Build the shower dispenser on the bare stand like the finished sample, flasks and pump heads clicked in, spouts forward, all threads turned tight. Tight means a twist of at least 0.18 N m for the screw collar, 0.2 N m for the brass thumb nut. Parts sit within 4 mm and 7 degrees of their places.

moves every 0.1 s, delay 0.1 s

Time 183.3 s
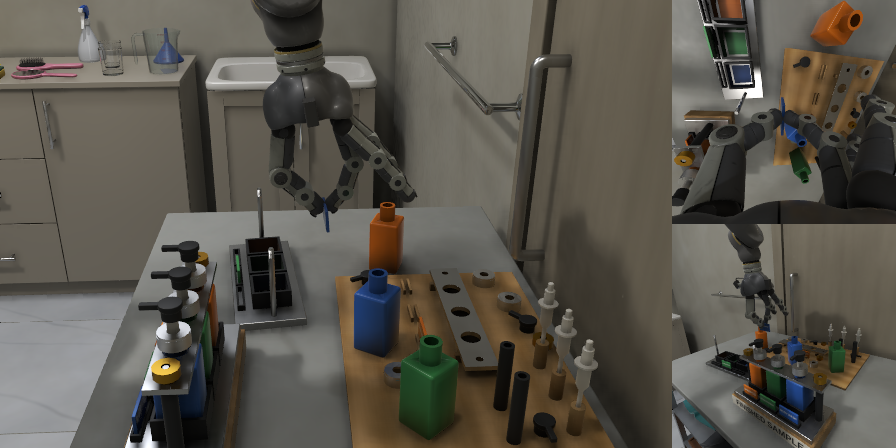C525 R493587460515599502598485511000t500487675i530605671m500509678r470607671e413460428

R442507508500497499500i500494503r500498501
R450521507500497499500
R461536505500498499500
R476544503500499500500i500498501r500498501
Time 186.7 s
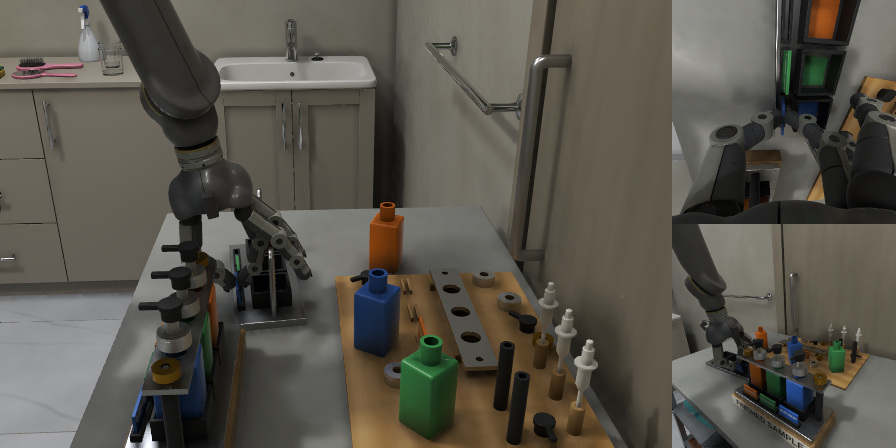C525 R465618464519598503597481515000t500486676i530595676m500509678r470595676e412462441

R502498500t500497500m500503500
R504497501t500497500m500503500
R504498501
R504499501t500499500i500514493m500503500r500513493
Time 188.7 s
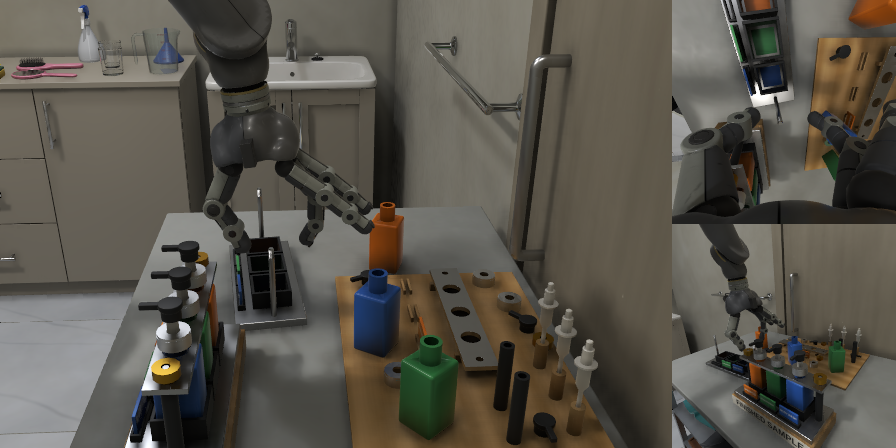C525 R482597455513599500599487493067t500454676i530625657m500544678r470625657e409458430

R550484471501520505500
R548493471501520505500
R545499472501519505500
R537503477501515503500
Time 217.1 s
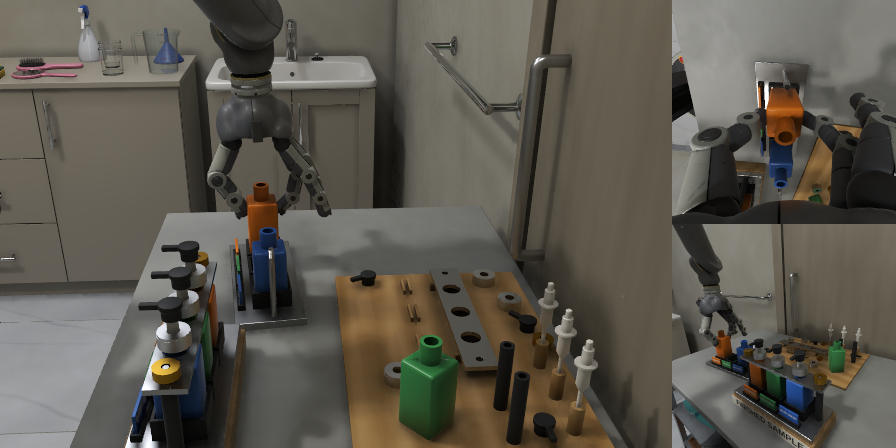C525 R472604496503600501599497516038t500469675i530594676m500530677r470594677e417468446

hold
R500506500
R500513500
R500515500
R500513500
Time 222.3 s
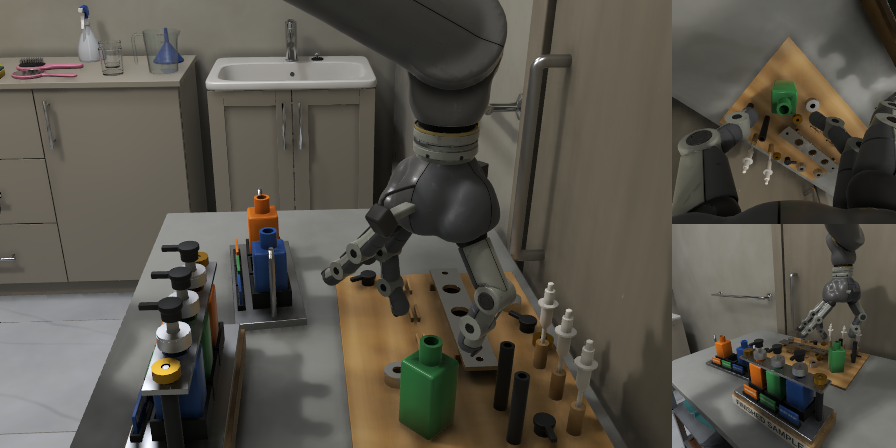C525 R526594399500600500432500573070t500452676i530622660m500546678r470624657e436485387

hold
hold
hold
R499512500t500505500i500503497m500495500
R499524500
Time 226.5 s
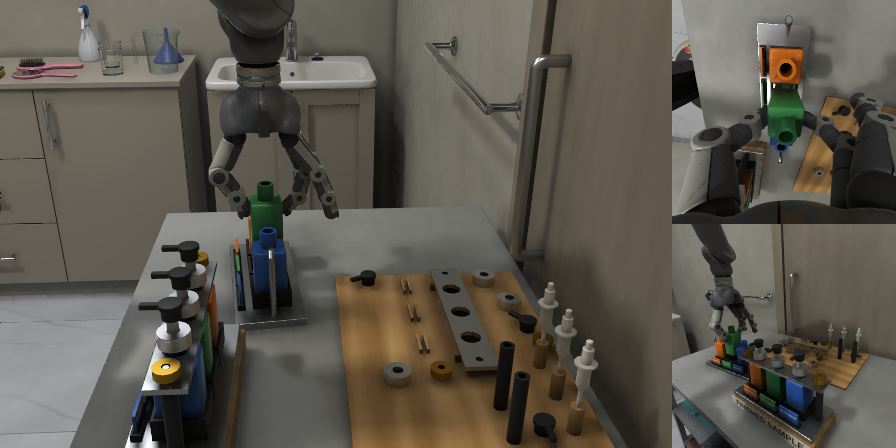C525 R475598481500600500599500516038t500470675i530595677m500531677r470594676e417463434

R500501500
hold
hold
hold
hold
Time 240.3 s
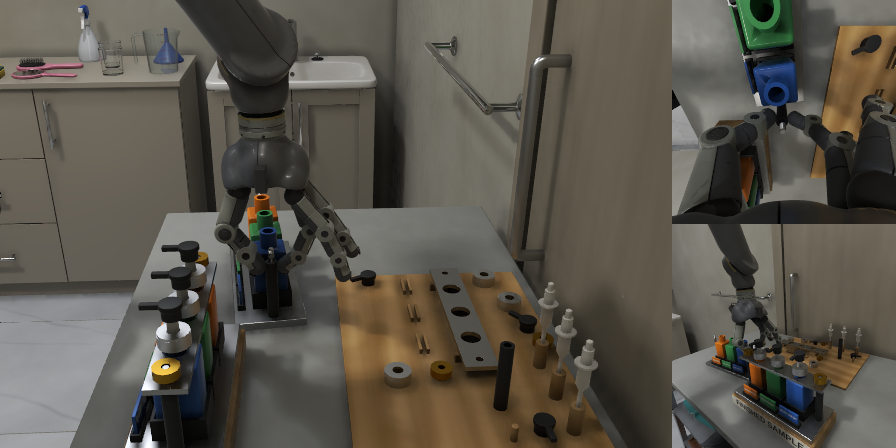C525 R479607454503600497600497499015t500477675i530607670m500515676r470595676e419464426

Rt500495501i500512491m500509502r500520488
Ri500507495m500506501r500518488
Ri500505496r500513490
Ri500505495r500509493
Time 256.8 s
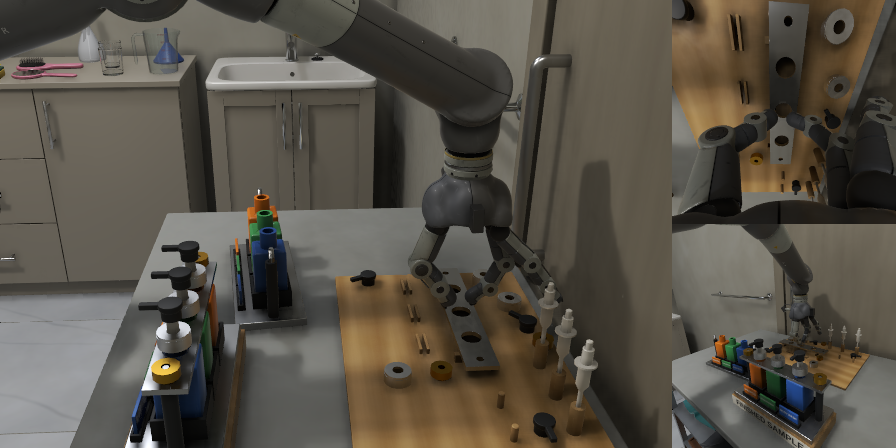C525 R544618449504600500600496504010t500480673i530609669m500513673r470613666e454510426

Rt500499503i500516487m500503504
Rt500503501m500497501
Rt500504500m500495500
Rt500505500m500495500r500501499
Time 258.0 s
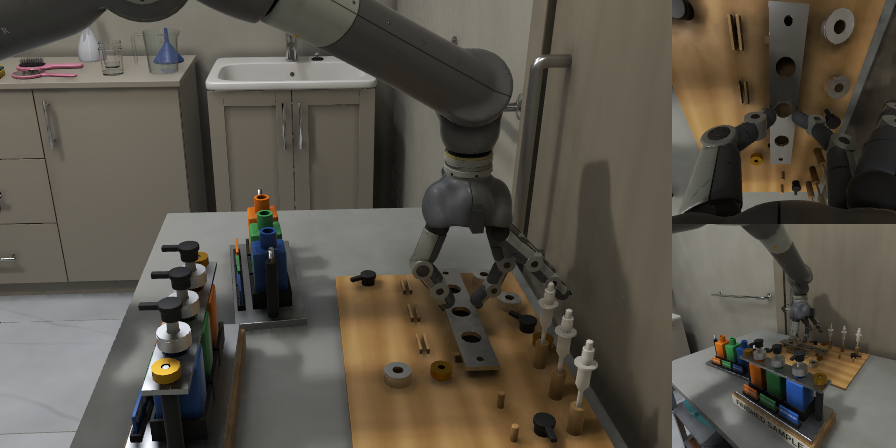C525 R544618449504600500600496504028t500474676i530625657m500525678r470625657e454510426

hold
hold
hold
R500503500
R500510500500500499500
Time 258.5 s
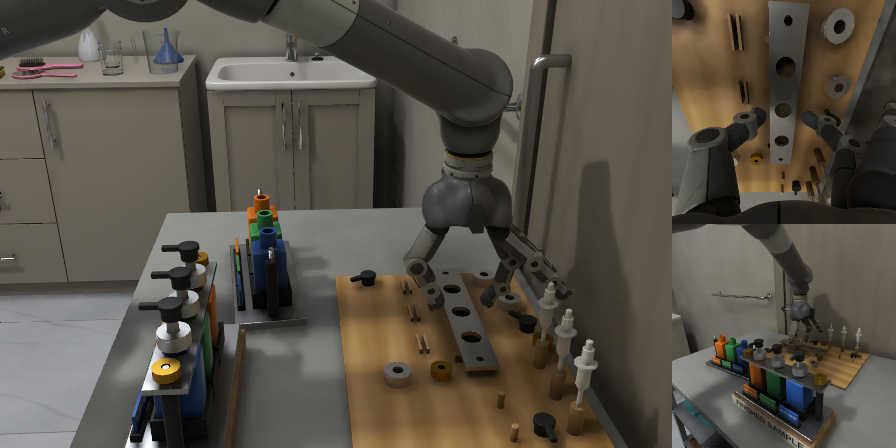C525 R544618449504600500600496504049t500463676i530625657m500535678r470625657e454510426

R500514500500500498500
R499512500
R499507500
R500503500
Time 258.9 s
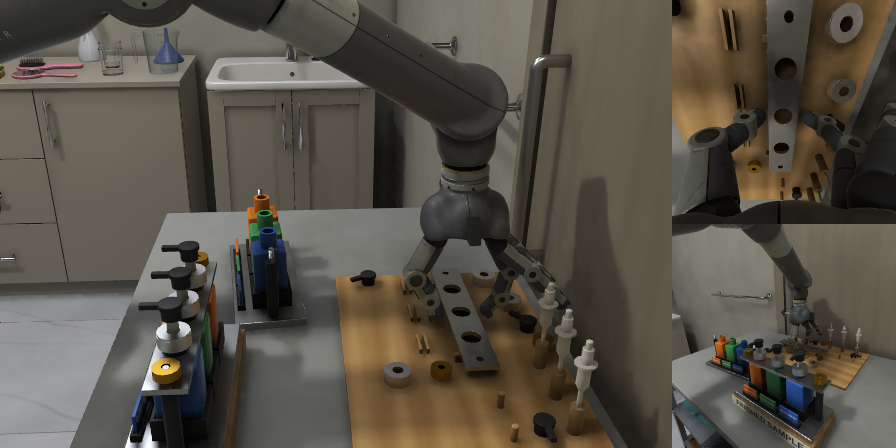C525 R544623449505600500600495504049t500463676i530625657m500535678r470625657e454511426

hold
hold
Rt500504500m500496500
Rt500505500m500494500
Rt500505500
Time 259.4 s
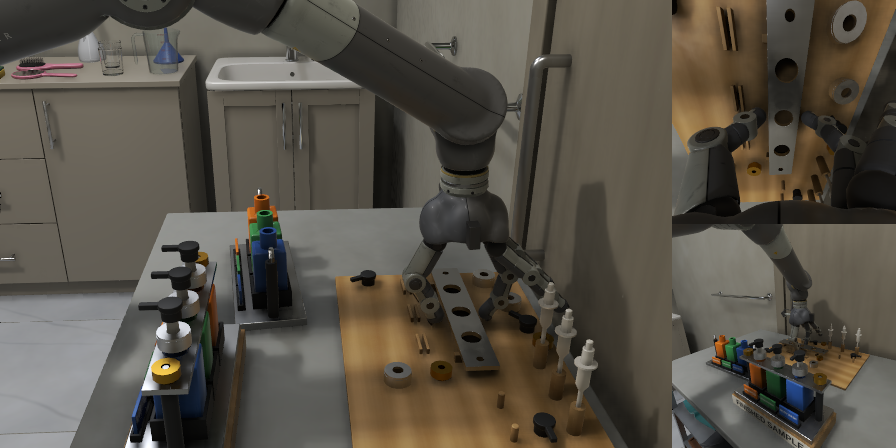C525 R544624449505600500600495504046t500464676i530625657m500533678r470625657e454511426

Rt500505500m500494500
Rt500505500m500499500
Rt500504499i500499501m500493498
Rt500514496i500496504m500478493r500495505
Rt500523492i500493506m500464485r500493506
Rt500526490i500492507m500460482r500493506
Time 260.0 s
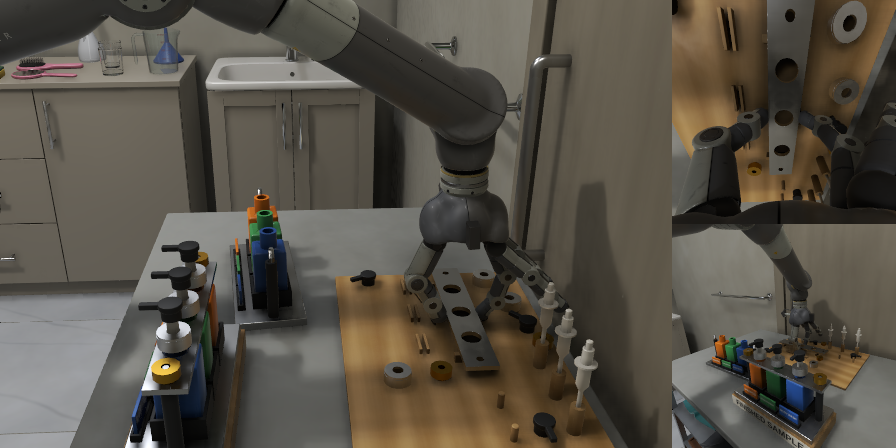C525 R544624449505600500600495504037t500468676i530624657m500529678r470624657e454511426

R500497500t500528489i500490508m500460481r500492506
R500494500i500493505r500492506
R500489500t500527490i500494505r500492506
R500487499i500496503r500492505
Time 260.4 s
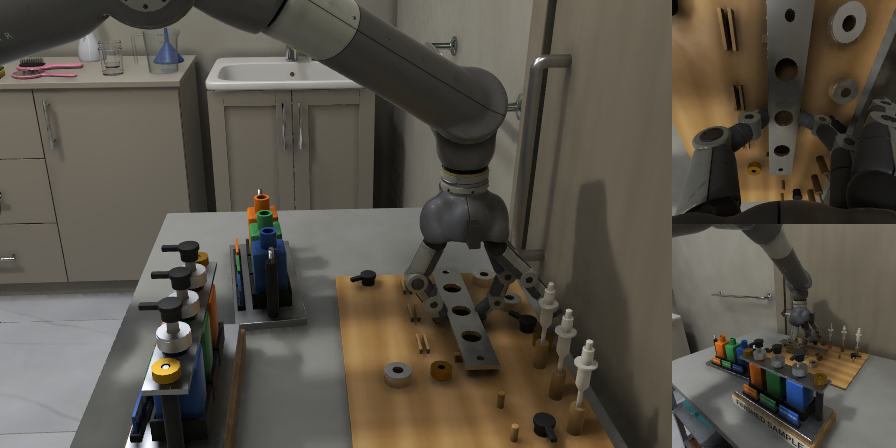C525 R544623449505600500600495504035t500469675i530613667m500528678r470614665e454511426

R500488499i500496502r500492505
R500492500i500498501r500492505
Rr500492504
R500498500i500495503
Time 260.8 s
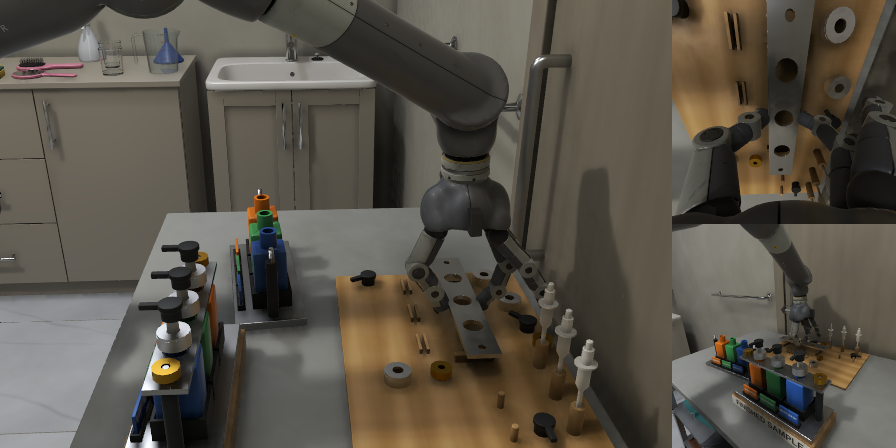C525 R544619449505600500600495504035t500469675i530607671m500528678r470605671e453509426

hold
Rr500495502
R499498500
R496493502
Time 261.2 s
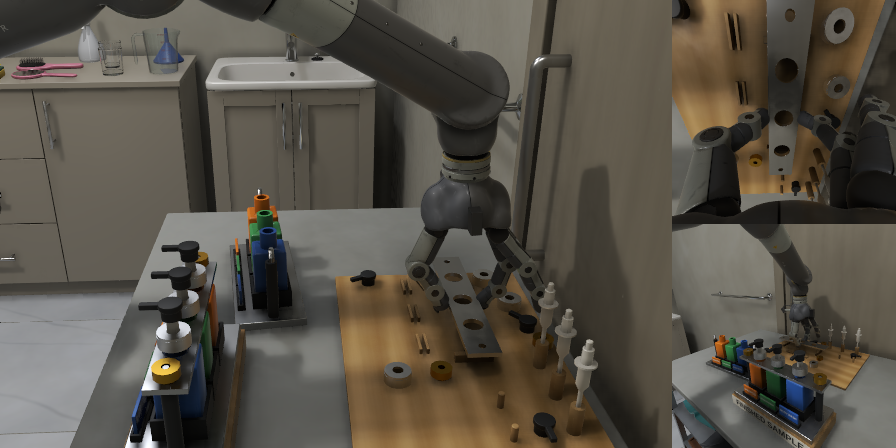C525 R544619449505600500600495504035t500469675i530603673m500528678r470598675e453509426

R490485504500499500500
R476470510
R462456517500498500500
R451451522500497500500
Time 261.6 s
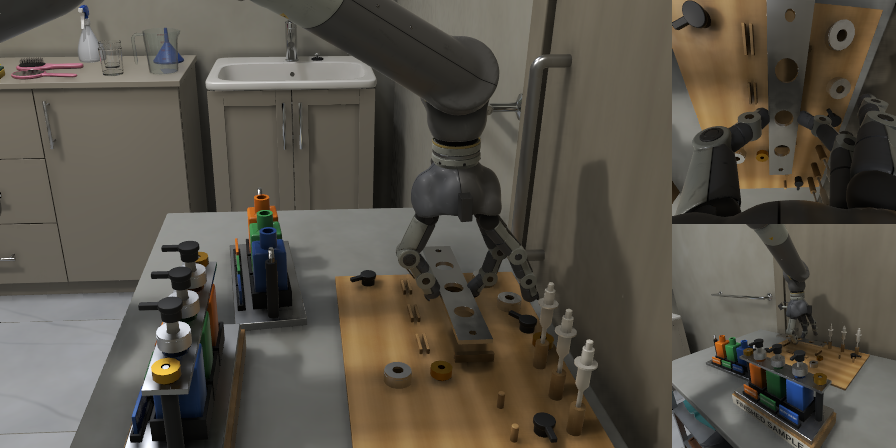C525 R539613451505600500600495505035t500469675i530602673m500528678r470595676e450500426

R446456524
R444470524500498501500
R444483524499497501500
R443492525499497501500
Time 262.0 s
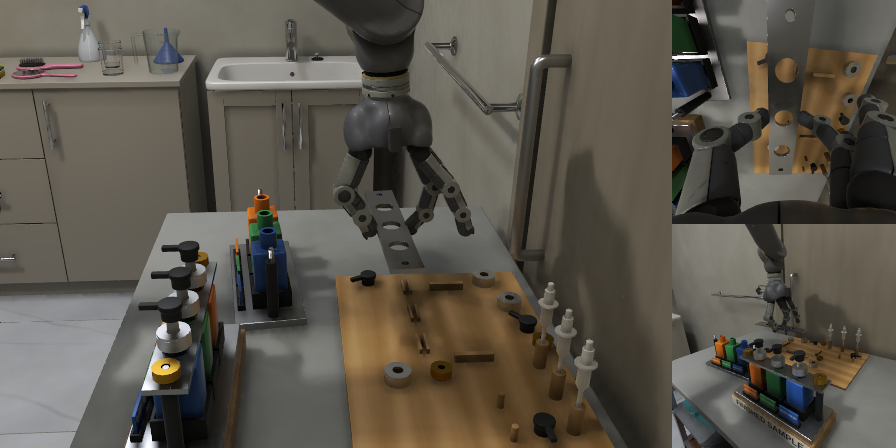C525 R517595462506600501599493508035t500469675i530602673m500528678r470595676e433476428

R444497525500497501500
R444499525500497502500
R447499523500497501500
R454499520500498501500
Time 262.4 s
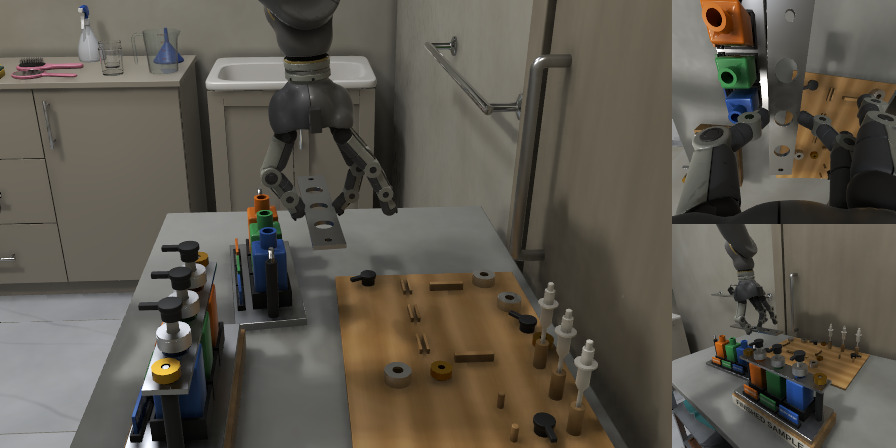C525 R492593473506600500599494513035t500469675i530602673m500528678r470595676e420465432

R463500516500498501500
R477502510
R489505505
R496504502
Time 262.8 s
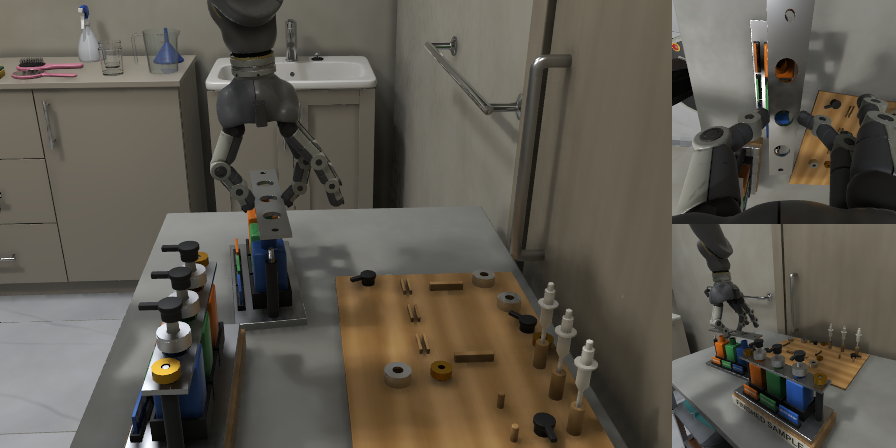C525 R476594480506600500599494516035t500469675i530602673m500528678r470595676e412460434

hold
R500499499
hold
hold
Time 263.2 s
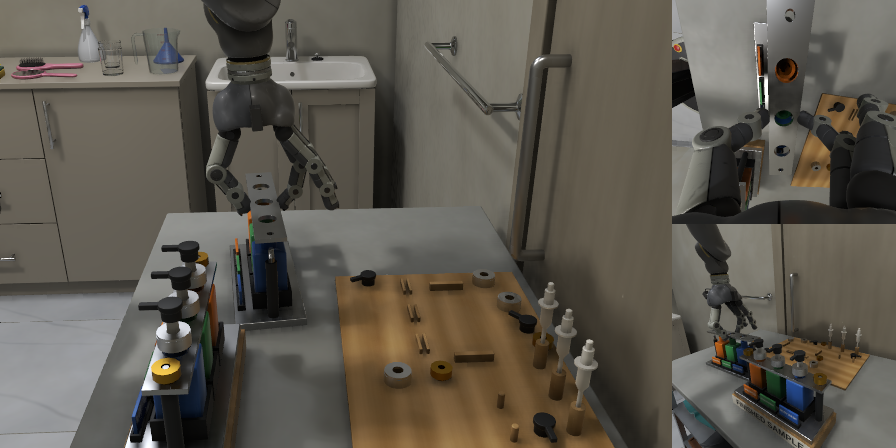C525 R475595480505600500599495516035t500469675i530602673m500528678r470595676e412461435

R500499500
hold
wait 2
R499504500
R499508500
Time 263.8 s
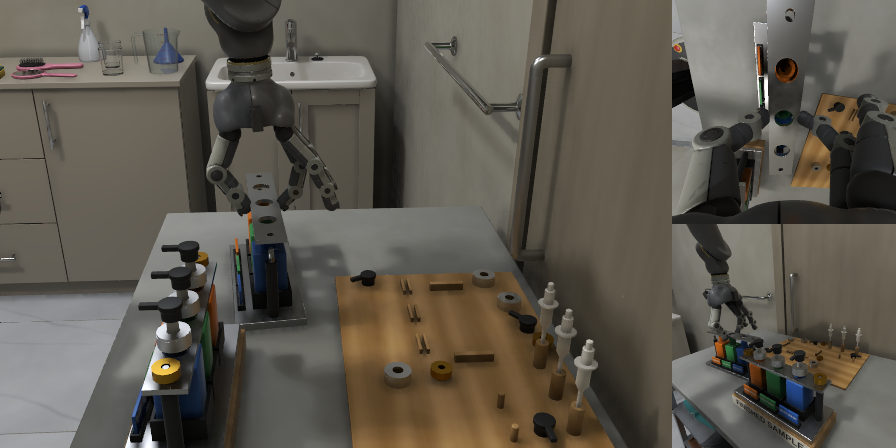C525 R475596480505600501599495516035t500469675i530602673m500528678r470595676e412461435

R499509500500500499500
R500507500
R499504499
R500502499
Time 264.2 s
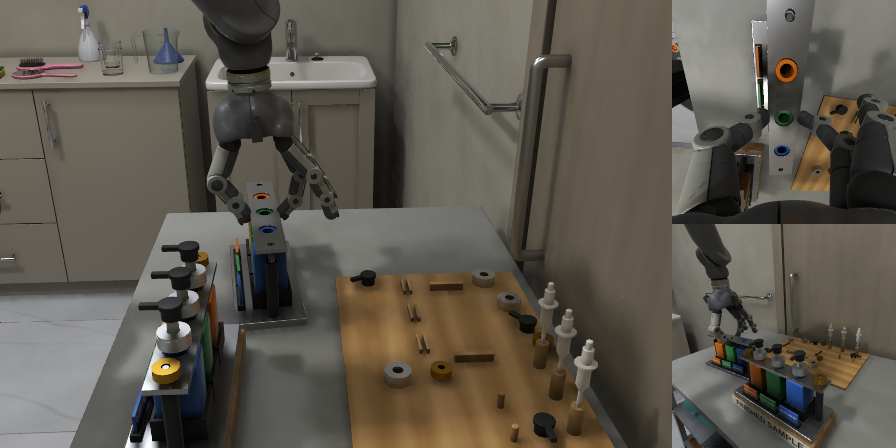C525 R475600481506600501599494516035t500469675i530602673m500528678r470595676e414462436

hold
hold
R499499500
hold
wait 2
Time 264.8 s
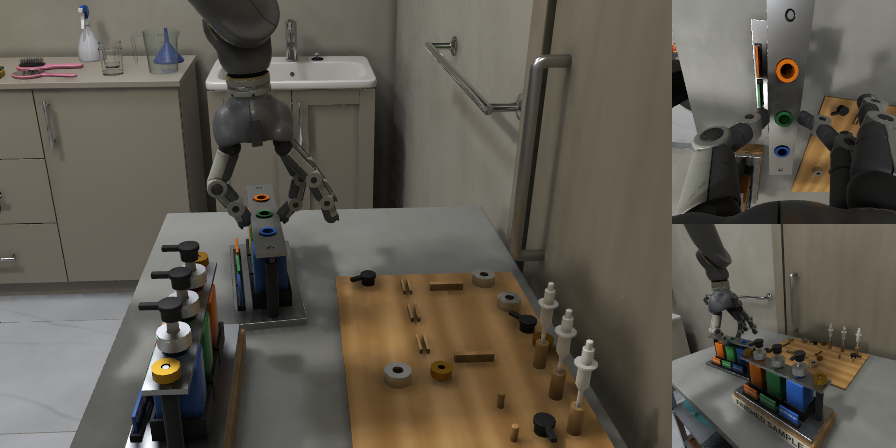C525 R475601480506600501599494516035t500469675i530602673m500528678r470595676e415463436

R500501500
R500503500
R500506500
R499506500
R499504499
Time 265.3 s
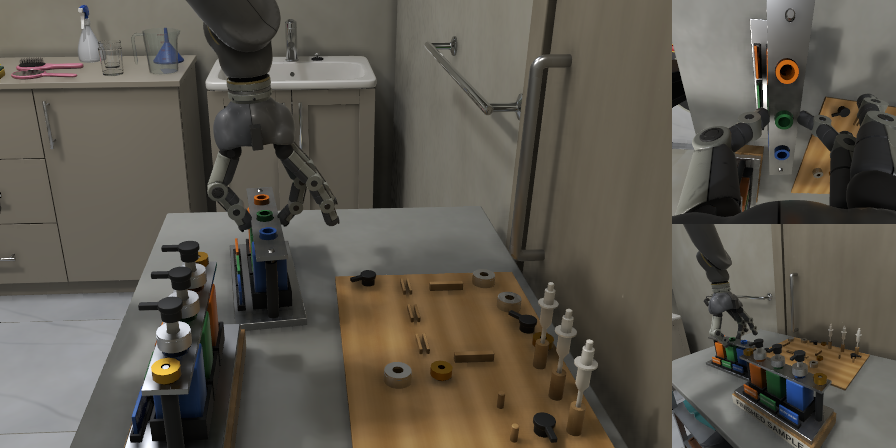C525 R475603481506600501599494516035t500469675i530602673m500528678r470595676e416463437

R500501499
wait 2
R500502500t500514496m500478493
Rt500501500m500499500
R500501500t500498500m500501500
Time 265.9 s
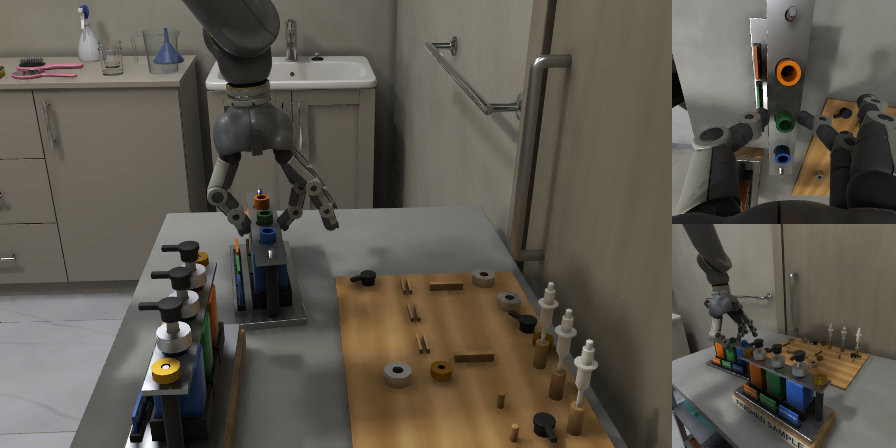C525 R474604480506600501599494516036t500469676i530602673m500528678r470595676e416464437

Rt500497500m500502500
Rt500497500m500503500
Rt500494500i500506496m500506500r500508496
Rt500494500i500513492m500507500r500517491
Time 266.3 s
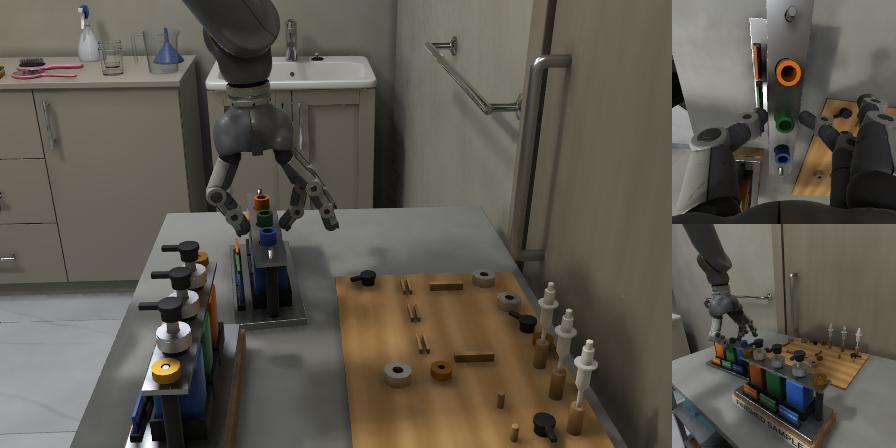C525 R474604480506600501599494516043t500466676i530602673m500531678r470595676e416464437

Rt500496500i500514491m500505500r500517491
Rt500499500i500513490m500501500r500516489
Ri500508493r500514489
Rr500511491
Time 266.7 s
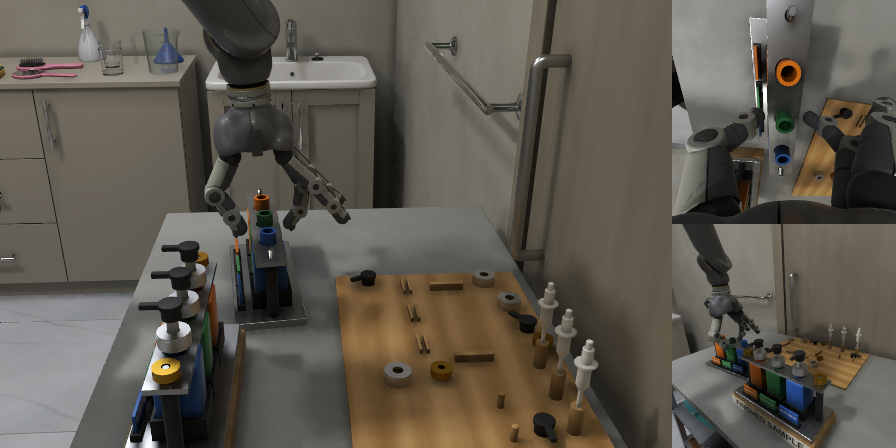C525 R474604480506600501599494516052t500461676i530616664m500537678r470614665e416464437

R500499499i500506495
R500498499r500504497
R500497500
R500494500i500505496
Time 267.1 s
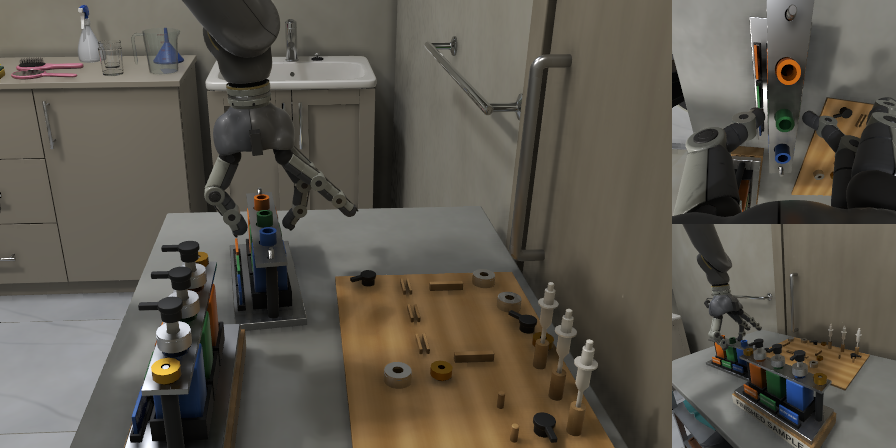C525 R474604480506600501599494516051t500462676i530619662m500536678r470625657e416464437

R501489499i500505496
R505483494500495500500i500505496
R513478486499486501500
R523480476499476501500
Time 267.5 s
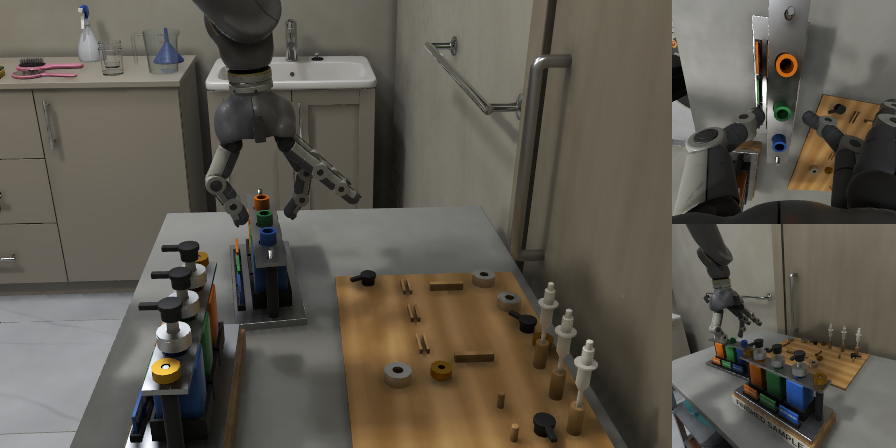C525 R476598479506600501597494522051t500462676i530623658m500536678r470625657e414462435

R531489468500469501500
R534497464500465502500
R535500463499463501500
R535500463499463501500
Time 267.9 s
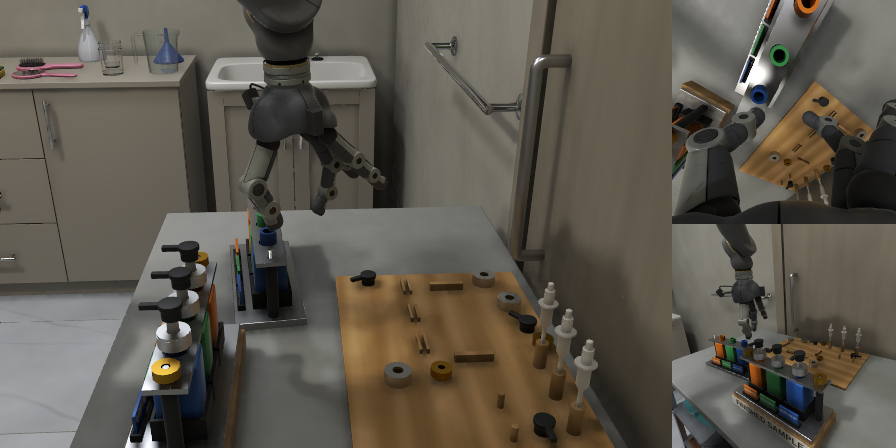C525 R489593464504600502576496565051t500462676i530624657m500536678r470625657e419463424

R535500463499463501500e522517469
R536500463499463500500e522520467
R536501463499463500500
R535501464499463500500
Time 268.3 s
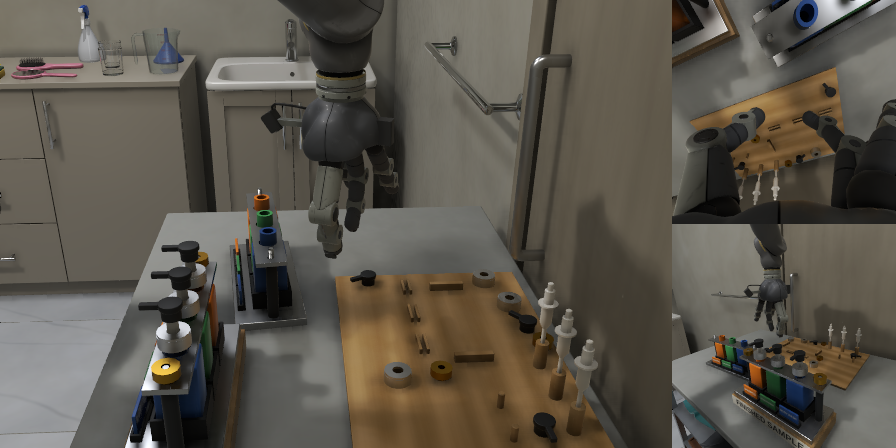C525 R505593448501600502529497596051t500462676i530624657m500536678r470625657e428471411

R535503464499462500500
R536514462499461500500
R537526461499461499500
R535536465499464499500
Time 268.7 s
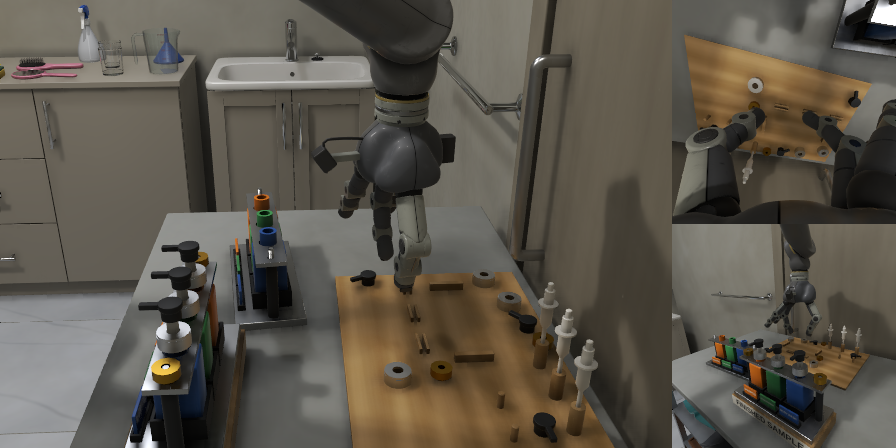C525 R521598431499600502470498596051t500462676i530624657m500536678r470625657e437482400

R530542469499469499500
R520539479499479499500
R510531489499489498500
R503518497499495498500
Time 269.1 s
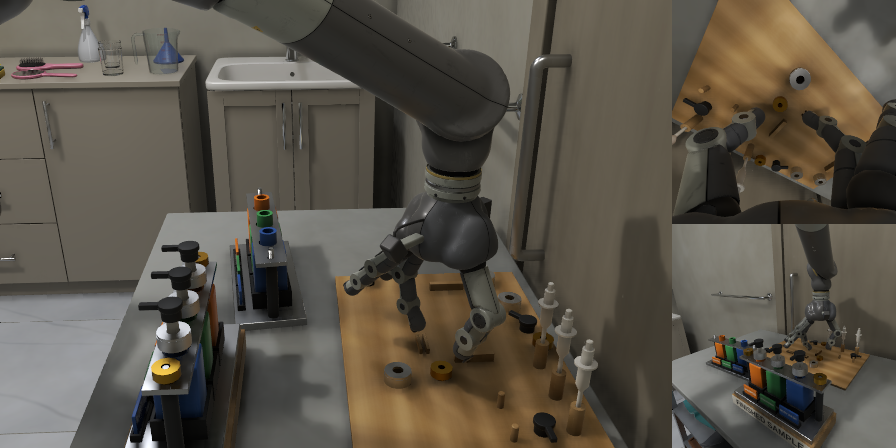C525 R532614419499600501436499577051t500462676i530624657m500536678r470625657e447500394

R501508500
R500503500
hold
R500500500
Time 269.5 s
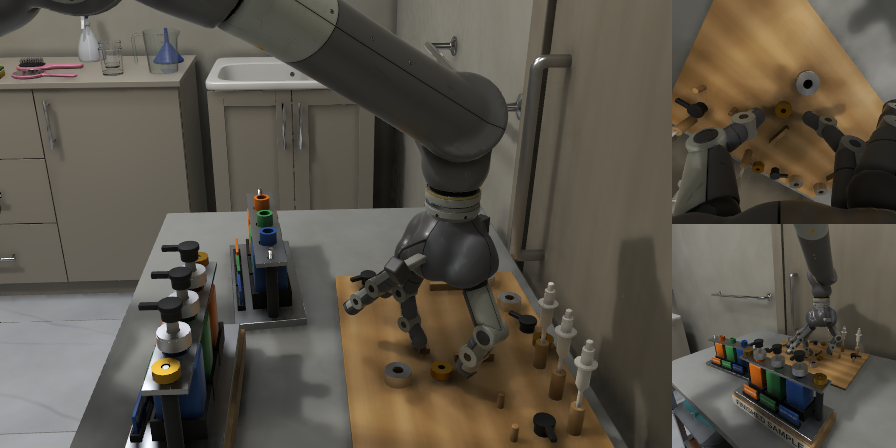C525 R532618419500600500434500575051t500462676i530624657m500536678r470625657e449503394

hold
hold
R500508501t500502500m500498500
R500515501t500505500m500495500
R500515500m500495500
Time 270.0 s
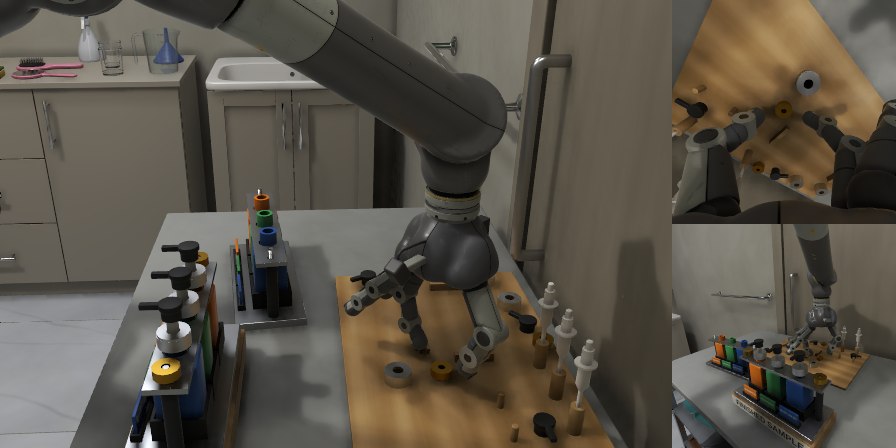C525 R532619419500600500434500575051t500462676i530624657m500536678r470625657e449503394

R500510500t500505500m500495500
R500504500t500505500m500495500
Rt500505500m500495500
Rt500505500m500495500
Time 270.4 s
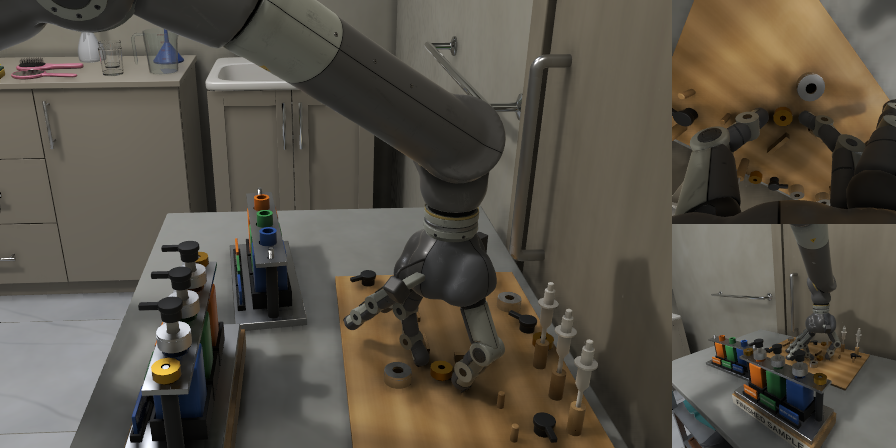C525 R532624419500600500434500575040t500467676i530624657m500530678r470625657e450506394

Rt500505500m500495500
R500501500500500500500t500505500m500494500
Rt500505500m500494500
Rt500505500m500494500
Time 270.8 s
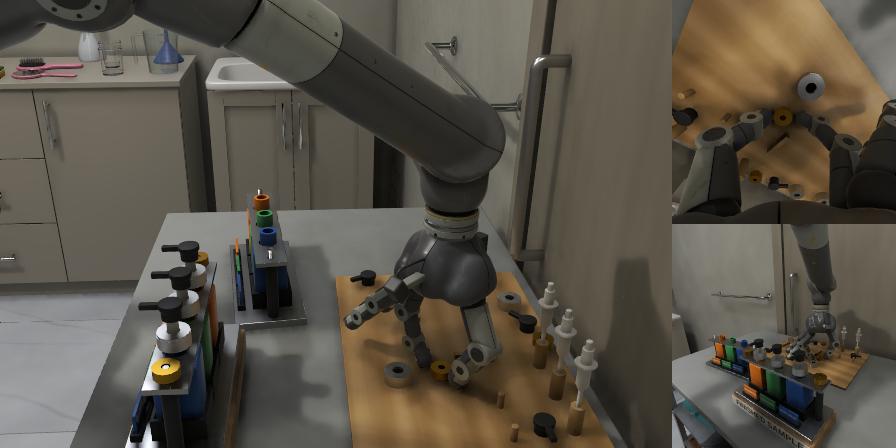C525 R532624419500600500434500575030t500473676i530624657m500526678r470625657e450506394

R501500499t500505500m500493499
R501496499t500505500m500493499
R498488501500499500500t500502499
R490472506500497500500t500506498i500497503m500489496r500497502
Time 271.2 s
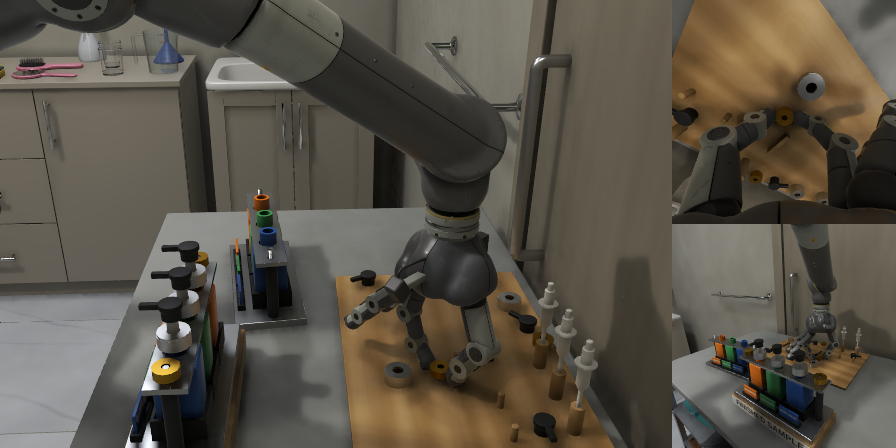C525 R533624419500600500434500575022t500477676i530624657m500522679r470625657e450506394

R481459512500494500500t500511495i500493506m500481492r500493506
R468452520500490500500t500513495i500493506m500479491r500493506
R458453526500486501500t500514495i500492506m500479492r500492506e470454498
R453460529500484501500i500492506r500492506e470459499
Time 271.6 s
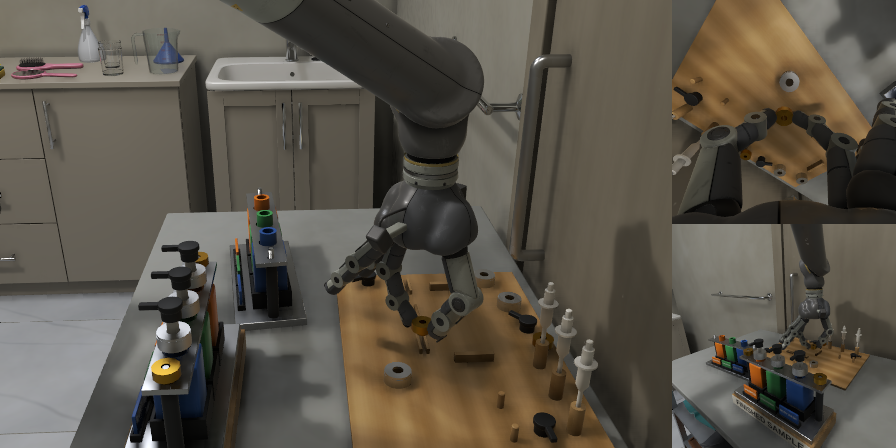C525 R524608424501600500427501568020t500478675i530619662m500521678r470620661e442491394

R451470530500484501500i500492506r500492506
R450483531500484501500i500492505r500492505
R451493531500484501500i500492505r500492505
R452498530500484501500i500493504r500493505
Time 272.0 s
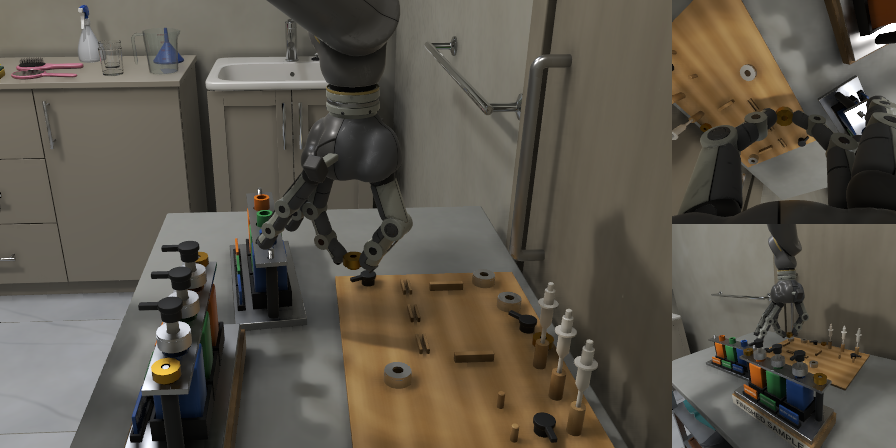C525 R503594438501600500412501548019t500478675i530610669m500521678r470610668e429474395

R454500528500485502500i500493504r500492504
R461500524501487502500i500494503r500495503
R470500519501490501500i500495503r500500499
R482500511500494500500i500496502r500498501
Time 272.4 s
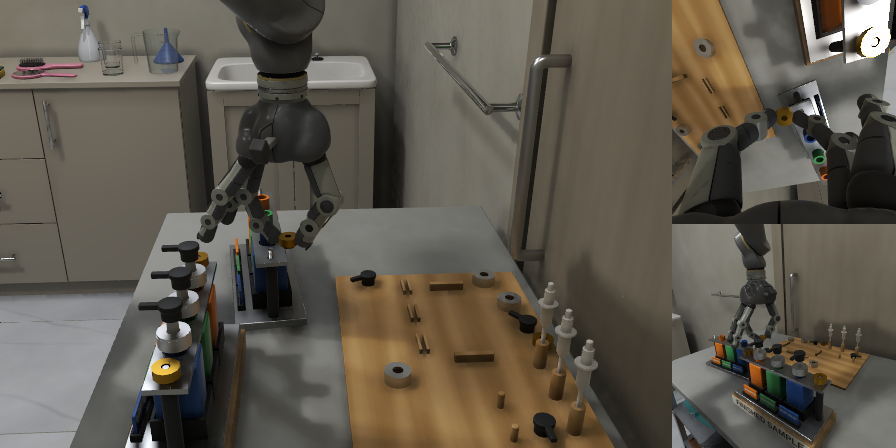C525 R484594450500600500404500527019t500478675i530601673m500521678r470600674e422467398

R491500505500497501500
Rr500495502
R500500500
Ri500498500
